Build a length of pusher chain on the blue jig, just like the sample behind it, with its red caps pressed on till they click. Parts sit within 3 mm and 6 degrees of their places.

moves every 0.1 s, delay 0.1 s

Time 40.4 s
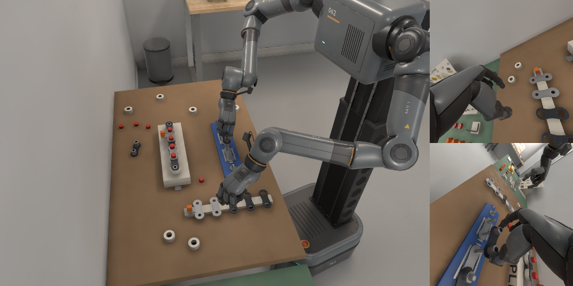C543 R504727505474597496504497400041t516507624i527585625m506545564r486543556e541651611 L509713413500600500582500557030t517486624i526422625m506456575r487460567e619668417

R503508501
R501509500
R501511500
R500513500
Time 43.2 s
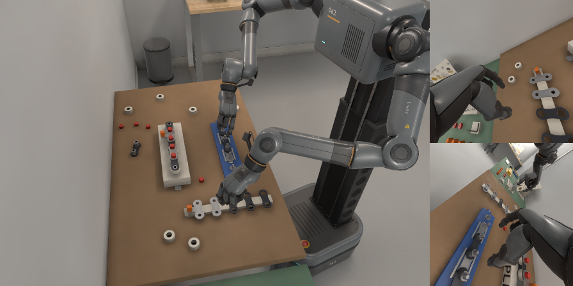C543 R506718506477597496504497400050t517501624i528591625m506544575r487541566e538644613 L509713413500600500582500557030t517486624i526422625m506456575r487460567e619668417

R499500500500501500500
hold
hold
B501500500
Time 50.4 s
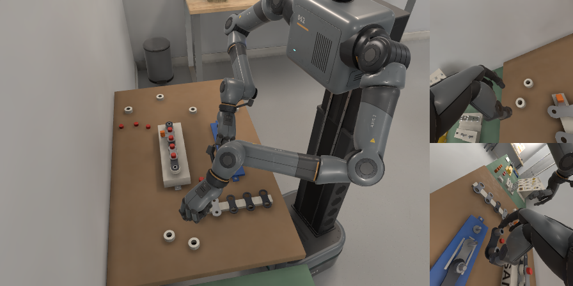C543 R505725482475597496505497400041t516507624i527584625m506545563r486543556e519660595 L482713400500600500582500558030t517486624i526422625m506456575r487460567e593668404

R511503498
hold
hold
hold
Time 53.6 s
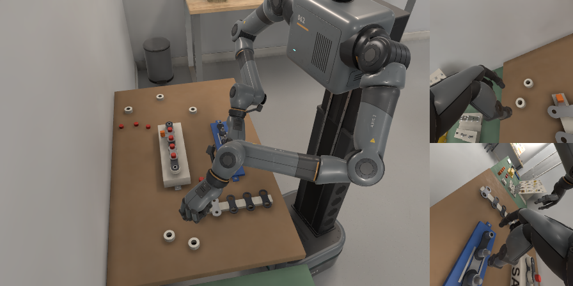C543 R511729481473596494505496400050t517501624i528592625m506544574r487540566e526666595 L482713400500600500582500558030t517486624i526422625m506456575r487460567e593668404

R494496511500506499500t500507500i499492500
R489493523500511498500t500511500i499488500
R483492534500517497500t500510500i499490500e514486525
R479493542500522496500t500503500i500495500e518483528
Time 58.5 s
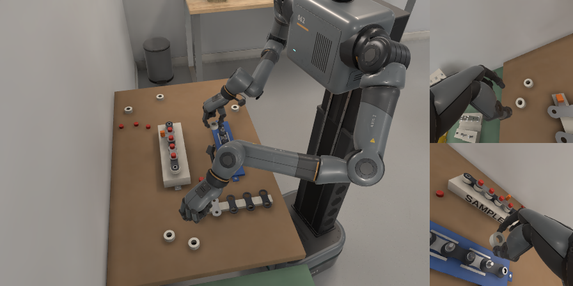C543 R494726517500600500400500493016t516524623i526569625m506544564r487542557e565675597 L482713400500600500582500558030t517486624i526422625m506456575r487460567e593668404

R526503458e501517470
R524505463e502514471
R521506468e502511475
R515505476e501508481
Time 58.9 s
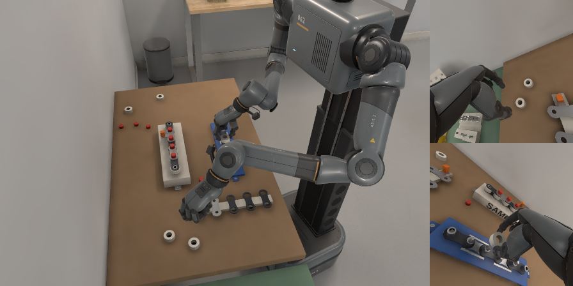C543 R505727499500600500400500492016t516524623i526569625m506544564r487542557e565683584 L482713400500600500582500558030t517486624i526422625m506456575r487460567e593668404

R510504485
R505503493
hold
hold
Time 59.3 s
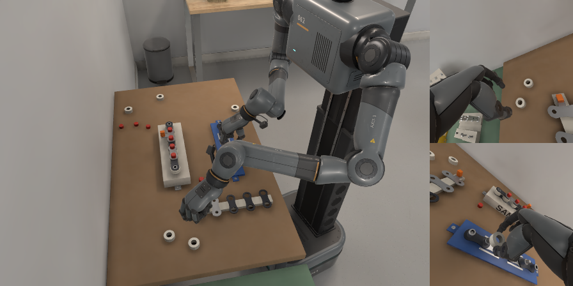C543 R510729491500600500400500492016t516524623i526569625m506544564r487542557e565685578 L482713400500600500582500558030t517486624i526422625m506456575r487460567e593668404

hold
R499505497499500501500
R498511493499500502500
R499515494
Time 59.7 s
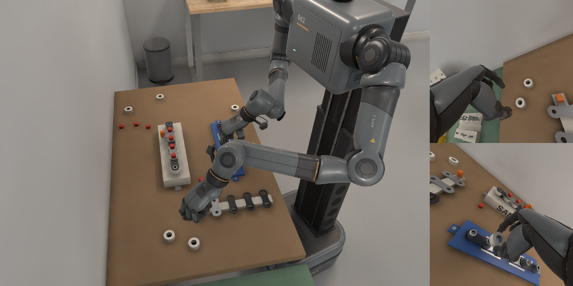C543 R510730490499600499400499492016t516524623i526569625m506544564r487542557e565685578 L482713400500600500582500558030t517486624i526422625m506456575r487460567e593668404

R499516498
R500514500
R500511501
hold
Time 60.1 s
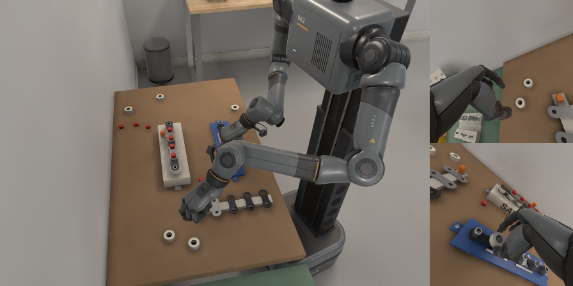C543 R509737489498600499400498492016t516524623i526569625m506544564r487542557e565686577 L482713400500600500582500558030t517486624i526422625m506456575r487460567e593668404

R500502501
hold
R500500500
R500500500
R500504500
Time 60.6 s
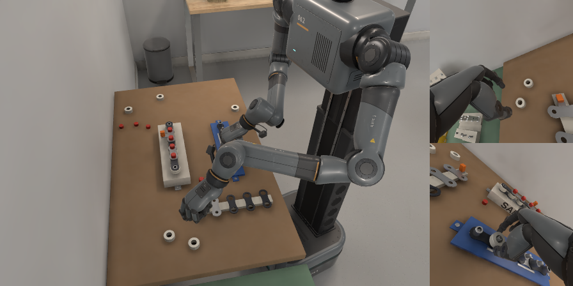C543 R509738489498600499400498492016t516524623i526569625m506544564r487542557e565686577 L482713400500600500582500558030t517486624i526422625m506456575r487460567e593668404

R500507500
R500507500
R500505500t503512498i499488497m500501499r500501500
Rt501504499i499496499m500500499r500501500
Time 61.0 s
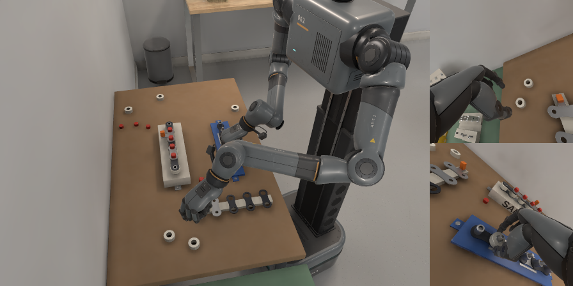C543 R509740489498600499400498492016t516524623i526569625m506544564r487542557e565686577 L482713400500600500582500558030t517486624i526422625m506456575r487460567e593668404

R500500500t500499500i500501500m500499500r500499500
Rt500499500i500501500m500499501r500499500
Rt500498500i500502500
Rt500498500i500502500
R500498500t501494500i501505500m500500502r500500502
R500488500m500500506r500499505
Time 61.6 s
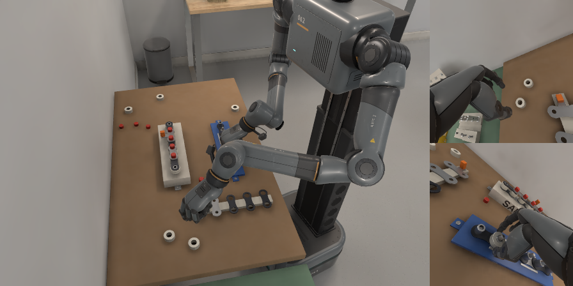C543 R509741489498600499400498492020t516522623i526572625m506544564r487542557e565686577 L482713400500600500582500558030t517486624i526422625m506456575r487460567e593668404

R499477501t501498500i500501500m500500506r500499505e498499502
R492471505499502500500t500496500i500503500m500500506r500499506e497498505
R484470511498503499500m500500505r500499505e497498506
R472476520497505499500e496497510
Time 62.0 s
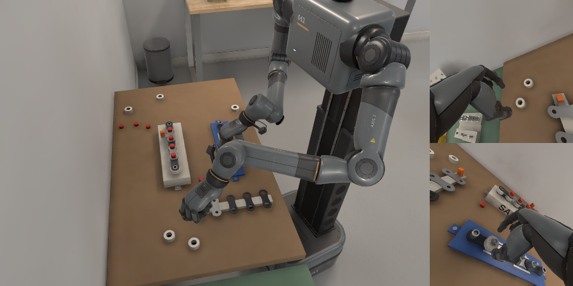C543 R508732490498600498400498494026t517517623i526575625m506543571r487541562e564685578 L482713400500600500582500558030t517486624i526422625m506456575r487460567e593668404

R462483527495507499500r500500502e494496513
R457487530495508499500i500501500e492495513
R456487530495509499500e492495511
R457487530495508499500m500500501e491495509
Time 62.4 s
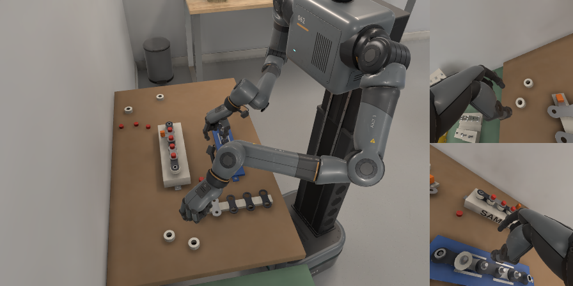C543 R493724501500600492400500503030t516514623i526578625m506543574r487540566e562684583 L482713400500600500582500558030t517486624i526422625m506456575r487460567e593668404

R457487530495508500500e491496509
R457488530494509500500e490496507
R457489530494509500500
R456493531495508500500
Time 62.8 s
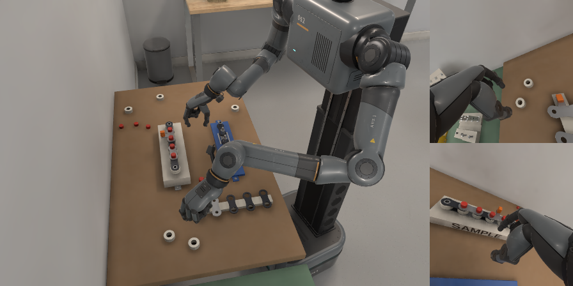C543 R474718514499599483401502516030t516514623i526578625m506543575r487540566e558682587 L482713400500600500582500558030t517486624i526422625m506456575r487460567e593668404

R456497532495508500500
R457499531495509501500
R456499531495509501500e484497502
R457499531495509501500e482496502
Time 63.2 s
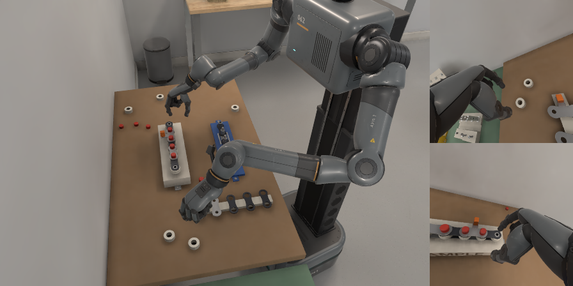C543 R455716528497597476404504527030t516514623i526578625m506543575r487540566e552681588 L482713400500600500582500558030t517486624i526422625m506456575r487460567e593668404

R456500531495509502500e482496499
R457505531495509502500e482497497
R458510530495509502500
R459516530495508502500
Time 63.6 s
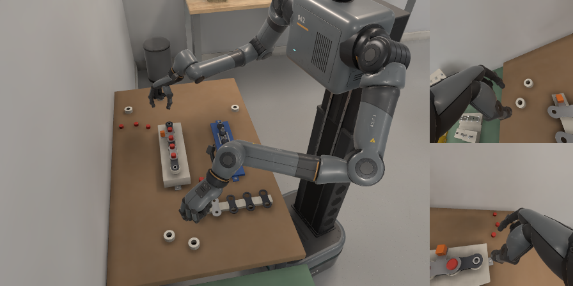C543 R436717541492595468408505539030t516514623i526579625m506543575r487540566e544679588 L482713400500600500582500558030t517486624i526422625m506456575r487460567e593668404

R461520529495508502500
R461522528495508502500
R461522528495508502500
R461522528496509502500
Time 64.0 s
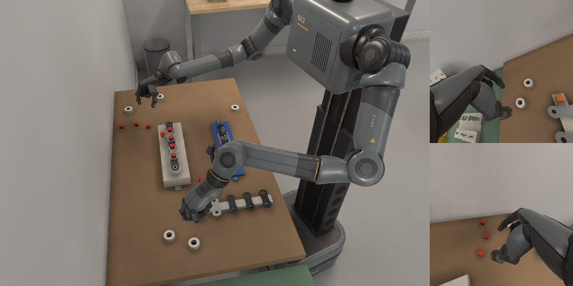C543 R418725554486591462413507550030t516514623i526579625m506543575r487540566e534678584 L482713400500600500582500558030t517486624i526422625m506456575r487460567e593668404

R462522528496509502500
R465520525497507503500
R470518522497506503500
R478513516498505502500
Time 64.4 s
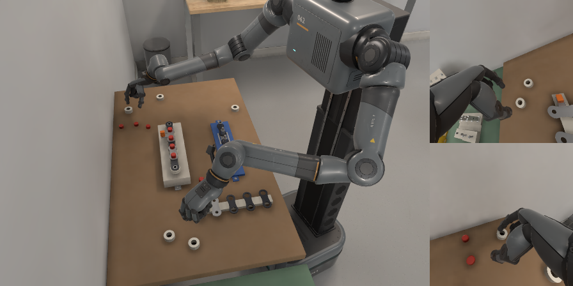C543 R402734566479588458420509559030t516514623i526579625m506543575r487540566e521673577 L482713400500600500582500558030t517486624i526422625m506456575r487460567e593668404

R485508511499504501500
R493505506
hold
hold
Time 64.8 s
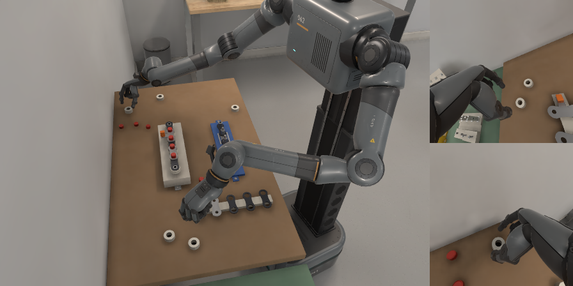C543 R394738571475586456423510563030t516514623i526579625m506543575r487540566e512668571 L482713400500600500582500558030t517486624i526422625m506456575r487460567e593668404

hold
R499506501
R498511503
R498513502
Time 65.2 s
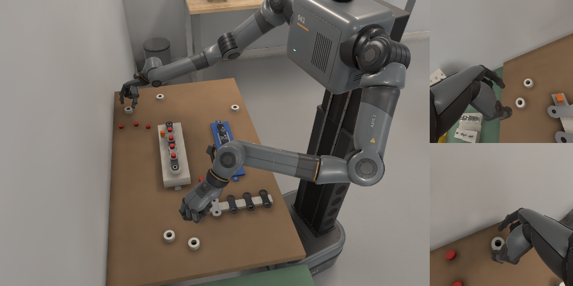C543 R394739572475587457423509563030t516514623i526579625m506543575r487540566e511668570 L482713400500600500582500558030t517486624i526422625m506456575r487460567e593668404

R499513501t501503500i500497500
R500511500
R500509501t501508499i500493499m500500498r500500499
R500505501t500504500i500496500m500501500r500500501
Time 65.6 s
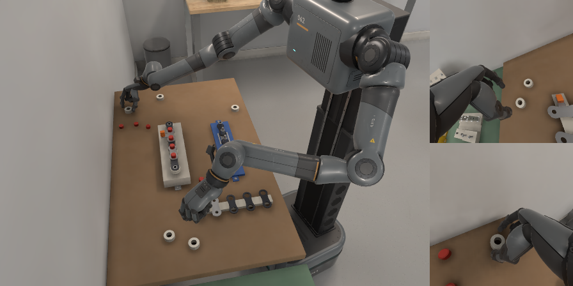C543 R394745572475587457423509563028t517516623i526577625m506543575r487540566e506664565 L482713400500600500582500558030t517486624i526422625m506456575r487460567e593668404

R500502500t499508500i499492500
Rt500502501i500497501m500500501r500500501
Rt500503500i500496500
Ri500497499
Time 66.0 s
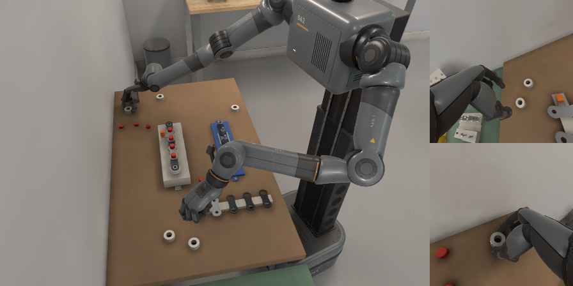C543 R394747572475587457423509563019t517522624i526570625m506544575r487540567e503662563 L482713400500600500582500558030t517486624i526422625m506456575r487460567e593668404

R501500499t500508498i499491497m500500497r500500497
R505493497500499500500t501514497i499486496
R509484497500497500500t502515496i499486496m500500497r500500497
R523483495500494500500t503515497i499486497m500500497r500500497e541527529
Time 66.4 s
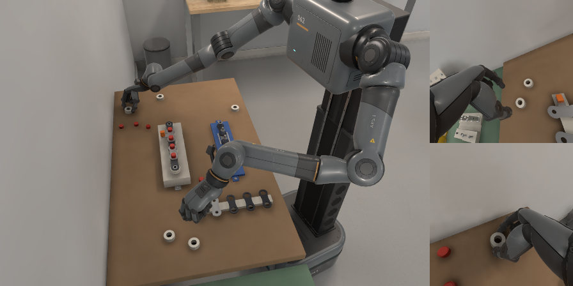C543 R394746571475587456422509562017t516523623i525568624m506544573r487540565e507665566 L482713399500600500582500558030t517486624i526422625m506456575r487460567e593668404

R538486490500489500500t503515497i499486496m500500497r500500497
R548491488500486500500i499485496m500500497r500500497
R550492486499485500500m500500497r500500497
R551493485499485499500
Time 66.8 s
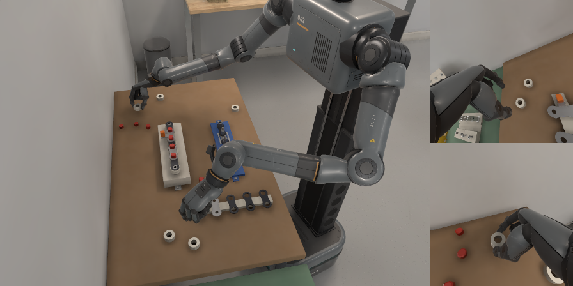C543 R409739568481587455415508551016t516524623i525568625m506544569r487540561e527676579 L482713400500600500582500558030t517486624i526422625m506456575r487460567e593668404

R551493485499484499500m500500497r500501497
R552493485499484499500
R552493485499484499500m500500497
R552493485498484499500t504515497m500501498r500501499
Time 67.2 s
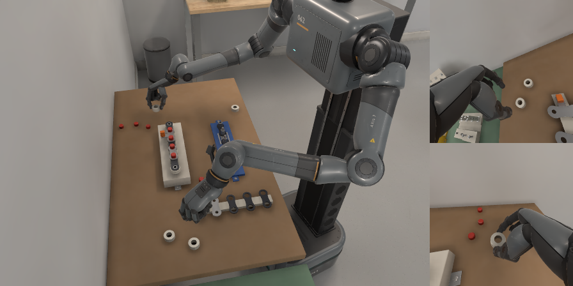C543 R431735562491587452405508532016t515524623i525568625m506544566r487541558e547677591 L482713400500600500582500558030t517486624i526422625m506456575r487460567e592668404

R551493486498485499500
R551494485499485499500
R551495485499484499500
R552496485499484499500
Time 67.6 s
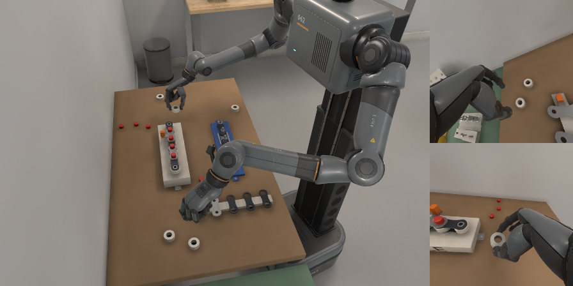C543 R454732555502587451401508510017t516524623i525568625m506545564r487542557e562672601 L482713400500600500582500558030t517486624i526422625m506456575r487460567e593668404

R552497486499485499500
R552498485499484499500
R552499485499484500500e517474519
R549500487499485499500
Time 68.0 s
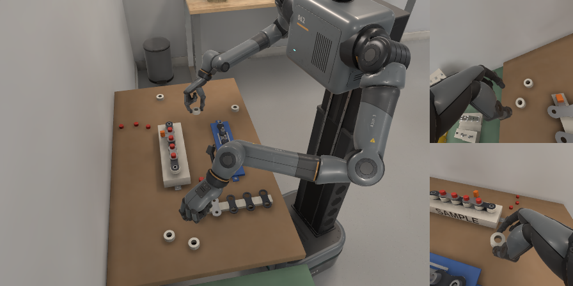C543 R476730548514587453401509487017t516524623i525568625m506545564r487542557e573663609 L482713400500600500582500558030t517486624i526422625m506456575r487460567e593668404

R544501488500487499500
R535501490500490499500
R525502493499493499500
R514501496499495500500
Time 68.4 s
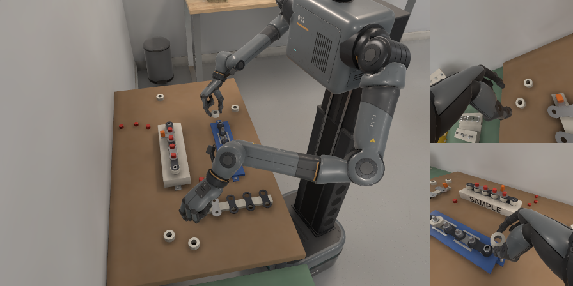C543 R495730543523587456405509469017t516524623i525568625m506545564r487542557e580655614 L482713400500600500582500558030t517486624i526422625m506456575r487460567e593668404

hold
hold
R500501500500500499500
hold
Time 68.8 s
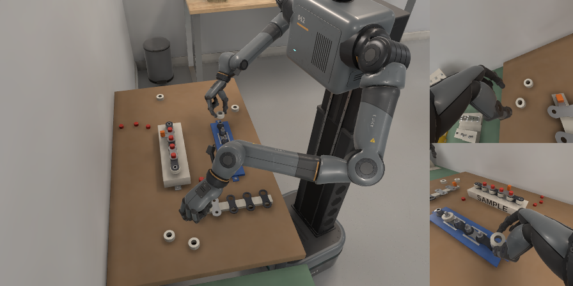C543 R499730542524587457407509465017t516524623i525568625m506545564r487542557e580653616 L482713400500600500582500558030t517486624i526422625m506456575r487460567e593668404

R500501499
R500504494
R501508490
R501512493
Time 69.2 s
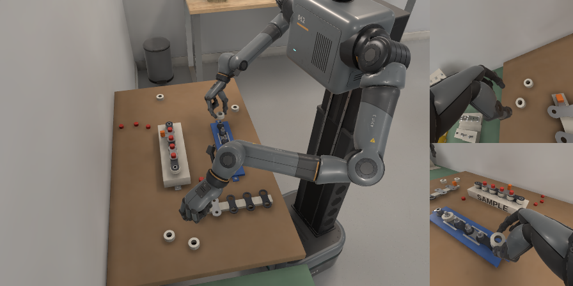C543 R499731541525587457407509465017t516524623i525568625m506545564r487542557e580654615 L482713400500600500582500558030t517486624i526422625m506456575r487460567e593668404

R500514498
R500513501
R500511500
R500506500
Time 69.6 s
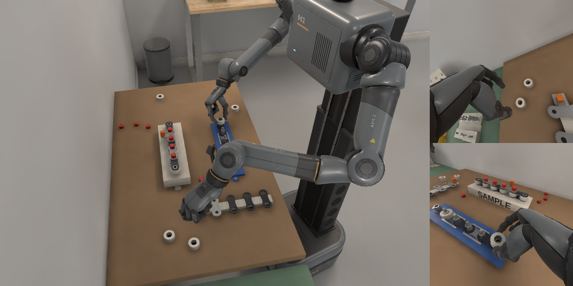C543 R499736539525587457407509465017t516524623i525568625m506545564r487542557e579657613 L482713400500600500582500558030t517486624i526422625m506456575r487460567e593668404

hold
hold
R500500500 L500502500
R500504500 L498511498500501500500
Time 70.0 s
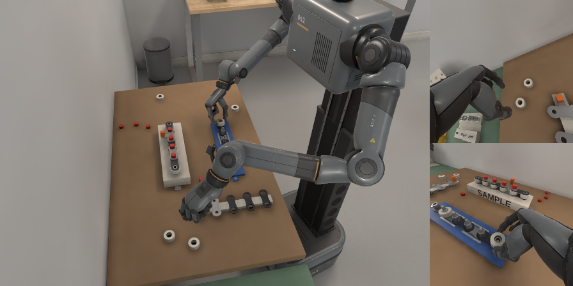C543 R499738539525587457407509465017t516524623i525568625m506545564r487542557e579658612 L482713400500600500582500558030t517486624i526422625m506456575r487460567e593668404

R500507500 L495522495500502500500
R500507500 L493532493500503500500
R500505500t503511498i499489497r500501500 L492539492500503500500
Rt501504499i500496499r500501500 L492538492500503501500
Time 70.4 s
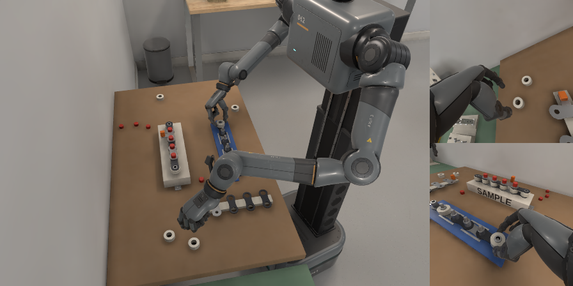C543 R499741539525587457407509465017t516523623i525568625m506545564r487542557e578659612 L480724397501600500584499555030t517486624i526422625m506456575r487460567e591669406

Rt500499500i500501500r500499500 L494533494500503501500
Rt500499500i500501500r500499500 L496524496
Rt500498500i500502500 L497516497
Rt500498500i500502500 L498508498
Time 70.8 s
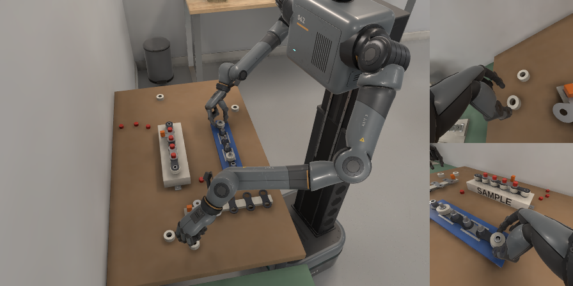C543 R499741539525587457407509465020t516522623i526570625m506545564r487542557e578659612 L477737395500600500585500552030t517486624i526422625m506456575r487460567e587671409

R500498500t500495500i500505500m500500502r500500502
R499488500m500499505r500499505
R497478501501500501500t500498500i500502500m500500506r500499505
R488474506504501503500t500496500i500504500m500500506r500499506 L501500500
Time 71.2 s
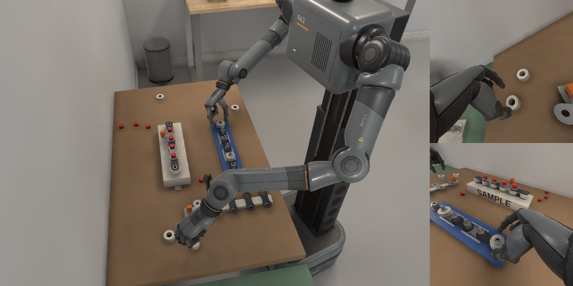C543 R499737539525587457407509465026t516517623i526575625m506544567r487541560e578658612 L477738395500600500585500552030t517486624i526422625m506456575r487460567e586671410

R476474512507501504500m500500505r500499505
R465476517510501505500m500499504 L500500500
R459478520512501507500t501499500r500500502
R457479521512502507500m500500502
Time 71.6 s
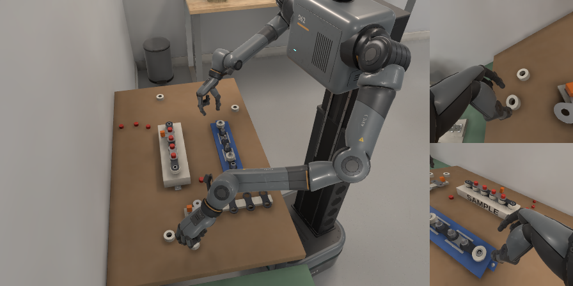C543 R487726545518593467406507467030t516514623i526578625m506544574r487540566e576657614 L477738395500600500585500552030t517486624i526422625m506456575r487460567e587671410

R457478521512502507500 L500500500500501500500
R458478521513502507500
R459479520513502507500
R462482519512502506500
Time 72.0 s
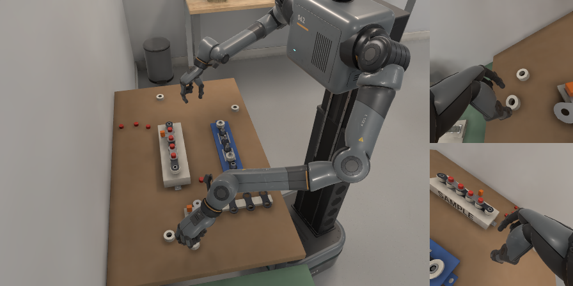C543 R468717555508599485404503471031t517514623i526578625m506544575r487540566e566657615 L477738395500600500586500552030t517486624i526422625m506456575r487460567e587671410

R466485517510502506500
R475490513508501505500
R484493508505501503500
R492496503
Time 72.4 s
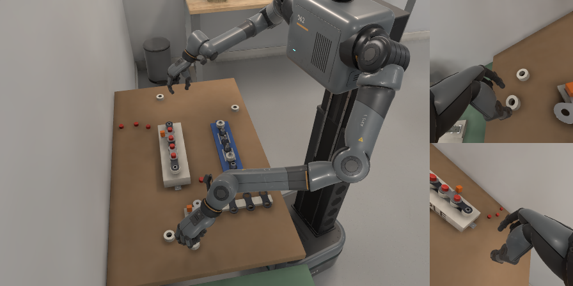C543 R455712563501600499404500473031t517514623i526578625m506544575r487540566e557657615 L477738395500600500586500552030t517486624i526422625m506456575r487460567e587671410

R498499501501500501500
hold
hold
L501507501
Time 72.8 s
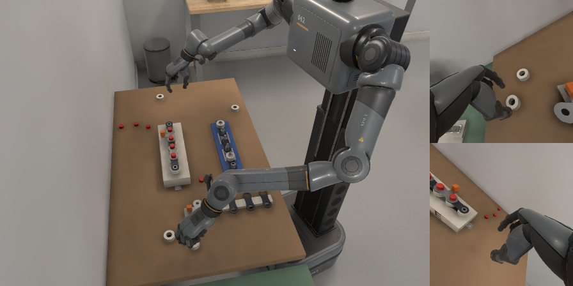C543 R454711563500600500404500474031t517514623i526578625m506544575r487540566e555657615 L477738395500600500586500552030t517486624i526422625m506456575r487460567e587671410

L502514502
L503516502
L502514501t500497500i500503500
L501512500t500496500
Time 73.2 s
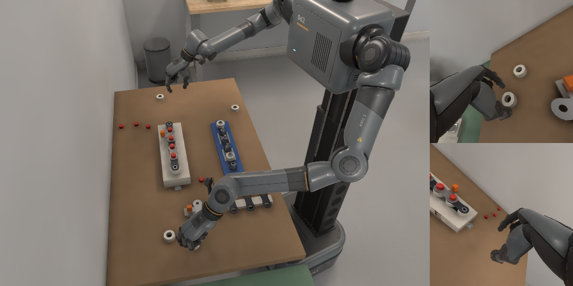C543 R454711563500600500404500474031t517514623i526578625m506544575r487540566e556657615 L478743395500600500586500552030t517486624i526422625m506456575r487460567e586672412

L500510500t500492499i499507499m500500498r500500498
L500506500t500496500i500504500m500500499r500500499
L500503500t500496500i500504500m500501500r500500501
Lt500497500i500503500m500500501r500500501
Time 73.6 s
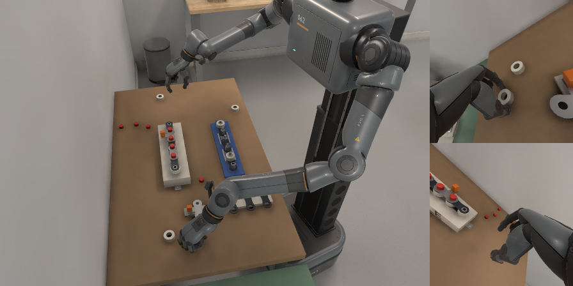C543 R454711563500600500404500474031t517514623i526578625m506544575r487540566e556657615 L478747395500600500586500552021t517479623i526428625m506456574r487460566e585673413

Lt500497500i500504500
Lt500499500i500501500
L501498500t501494499i500506499m500500499r500500499e501498497
L502489504t501488497i499511497m500500497r500500497e506498494
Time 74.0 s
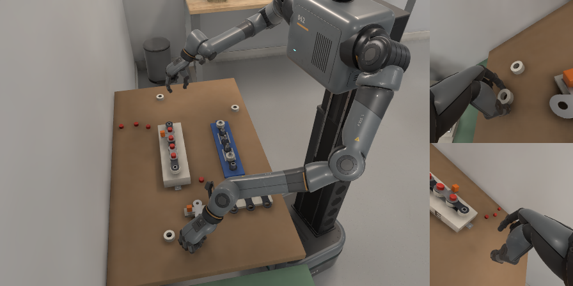C543 R454711563500600500404500474031t517514623i526578625m506544575r487540566e556657615 L478747395500600500586500552019t517478624i526429625m506456575r487460567e585673413

L505479510t502485497i499514496e511499493
L511475524m500500497r500500497e518503496
L517477537t503485497i499515496m500500497r500500497e521506500
L520482546m500500497r500500497e521509505
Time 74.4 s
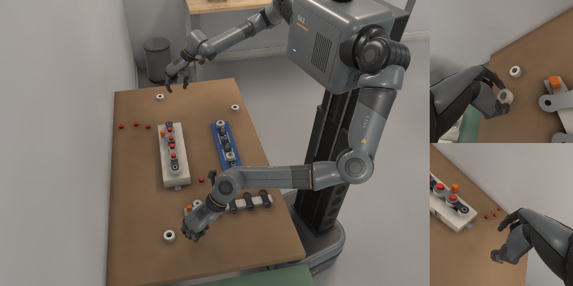C543 R454712563500600500404500474031t517514623i526578625m506544575r487540566e556657615 L482738403499600500586500552016t516476623i526431624m506456571r487460563e590673411

L521488549m500500497r500500497e519510509
L521492550e517510512
L521493549m500500497r500499497e514510514
L521494550500500499500e513510515
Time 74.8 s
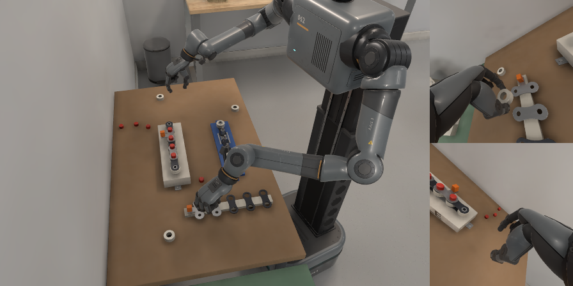C543 R454711563500600500404500474031t517514623i526578625m506544575r487540566e556657615 L491733423499600500586501552016t516476623i526431624m506456568r487460560e599677414

L522494550m500500497r500499498e511510517
L522495550e510510517
L521495550m500499498r500499499e508509518
L521495550e507509520
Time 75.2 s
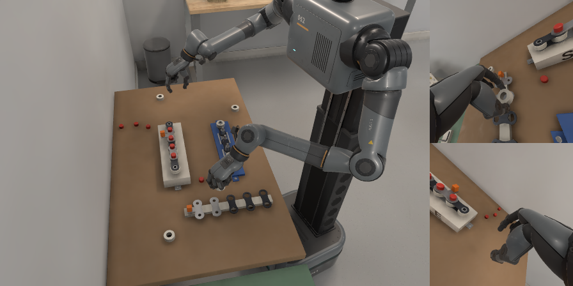C543 R454712563500600500404500474031t517514623i526578625m506544575r487540566e556657615 L501730445500600500586500552016t516476623i526431624m506456565r487458558e605682421

L521496549e506508521
L520498545e505507519
L517499538
L513500529
